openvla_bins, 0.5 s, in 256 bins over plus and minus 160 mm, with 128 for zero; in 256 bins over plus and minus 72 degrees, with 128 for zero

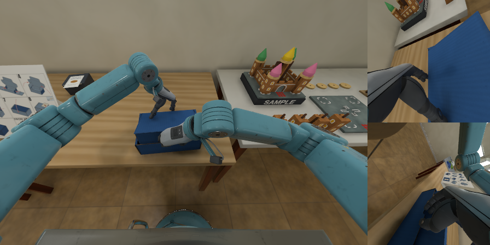R -34 73 454, -2 30 95, -100 5 -4, 24, tips 15 27 124, 21 66 125, 4 66 125. L -90 -44 551, -29 70 66, -68 33 -65, 96, tips 14 13 123, 22 -101 126, 4 -103 125. Base. Head 0 52. Camera 1301, 0 -62 -78

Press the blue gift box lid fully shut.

149 126 103 124 130 139 62 128 128 128 128 128 128 128 128 128 127 131 131 135 132 121 224 128 126 129 127 129 129 128 128 128 128 128 128 128 128
